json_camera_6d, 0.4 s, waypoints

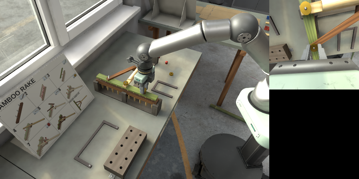R 46 -1 1037, 0 69 72, 56 -60 58, 23. Camera 878, 0 -69 -72
{"arm": {"position": [0.046, -0.001, 1.037], "rotation": [-0.832, -0.401, 0.385, 0.555, -0.598, 0.578], "gripper": 0.023}}

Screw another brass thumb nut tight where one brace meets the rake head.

{"arm": {"position": [0.046, -0.001, 1.037], "rotation": [-0.138, -0.714, 0.686, 0.990, -0.099, 0.096], "gripper": 0.000}}
